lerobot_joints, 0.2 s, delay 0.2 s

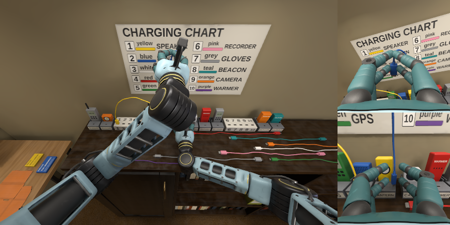R joints 38 25 -78 90 128 66 12, 604 -72 81, 100 -1 0, -1 -100 1, 20, tips 19 -19 131, 19 18 131, -19 19 131, -19 -18 131. L joints 49 -2 -49 117 149 89 -64, 542 -8 416, 100 0 1, 0 -97 -26, 0, tips 19 3 131, 19 -6 132, -19 -13 130, -19 13 130. Torso joints 872. Base. Head 0 43. Camera 137 -1 577, 73 0 -68, 0 -100 0
{"right_j1.pos": 38.3, "right_j2.pos": 24.9, "right_j3.pos": -77.7, "right_j4.pos": 89.8, "right_j5.pos": 127.9, "right_j6.pos": 65.5, "right_j7.pos": 12.0, "right_grip.pos": 18, "right_thumb_x.pos": 18.6, "right_thumb_y.pos": -18.5, "right_thumb_z.pos": 131.1, "right_index_x.pos": 18.6, "right_index_y.pos": 18.1, "right_index_z.pos": 130.8, "right_middle_x.pos": -18.6, "right_middle_y.pos": 18.7, "right_middle_z.pos": 130.7, "right_ring_x.pos": -18.6, "right_ring_y.pos": -18.3, "right_ring_z.pos": 131.0, "left_j1.pos": 49.3, "left_j2.pos": -2.3, "left_j3.pos": -49.2, "left_j4.pos": 117.2, "left_j5.pos": 148.9, "left_j6.pos": 88.7, "left_j7.pos": -63.8, "left_grip.pos": 0, "left_thumb_x.pos": 18.5, "left_thumb_y.pos": 2.9, "left_thumb_z.pos": 130.7, "left_index_x.pos": 18.6, "left_index_y.pos": -6.1, "left_index_z.pos": 131.8, "left_middle_x.pos": -18.6, "left_middle_y.pos": -12.9, "left_middle_z.pos": 130.5, "left_ring_x.pos": -18.6, "left_ring_y.pos": 13.3, "left_ring_z.pos": 130.2, "t1.pos": 871.5, "forward.pos": 0.0, "left.pos": 0.0, "turn_left.pos": 0.0, "pan.pos": 0.1, "tilt.pos": 43.0}

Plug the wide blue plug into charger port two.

{"right_j1.pos": 39.3, "right_j2.pos": 23.8, "right_j3.pos": -77.1, "right_j4.pos": 87.0, "right_j5.pos": 128.5, "right_j6.pos": 63.6, "right_j7.pos": 12.7, "right_grip.pos": 18, "right_thumb_x.pos": 18.6, "right_thumb_y.pos": -18.5, "right_thumb_z.pos": 131.1, "right_index_x.pos": 18.6, "right_index_y.pos": 18.9, "right_index_z.pos": 130.9, "right_middle_x.pos": -18.6, "right_middle_y.pos": 18.4, "right_middle_z.pos": 131.2, "right_ring_x.pos": -18.6, "right_ring_y.pos": -18.7, "right_ring_z.pos": 131.5, "left_j1.pos": 49.2, "left_j2.pos": -2.3, "left_j3.pos": -49.3, "left_j4.pos": 117.2, "left_j5.pos": 148.8, "left_j6.pos": 88.7, "left_j7.pos": -63.8, "left_grip.pos": 0, "left_thumb_x.pos": 18.6, "left_thumb_y.pos": -25.0, "left_thumb_z.pos": 110.4, "left_index_x.pos": 18.6, "left_index_y.pos": 34.9, "left_index_z.pos": 97.9, "left_middle_x.pos": -18.6, "left_middle_y.pos": 25.6, "left_middle_z.pos": 102.6, "left_ring_x.pos": -18.6, "left_ring_y.pos": -25.4, "left_ring_z.pos": 102.8, "t1.pos": 871.6, "forward.pos": -0.1, "left.pos": 0.1, "turn_left.pos": 0.0, "pan.pos": 0.1, "tilt.pos": 43.0}
